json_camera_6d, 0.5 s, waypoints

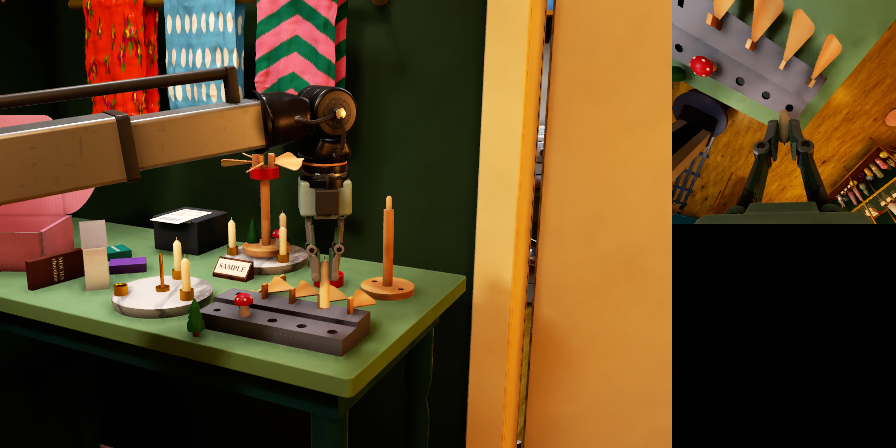R -16 66 1018, 0 97 24, 99 -2 11, 13. Base. Camera 426, 0 -97 -24
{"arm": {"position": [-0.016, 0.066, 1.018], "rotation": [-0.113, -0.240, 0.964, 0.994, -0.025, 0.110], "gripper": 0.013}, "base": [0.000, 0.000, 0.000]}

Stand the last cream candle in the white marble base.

{"arm": {"position": [-0.201, 0.026, 1.103], "rotation": [-0.352, -0.224, 0.909, 0.936, -0.080, 0.343], "gripper": 0.008}, "base": [0.000, 0.000, 0.000]}
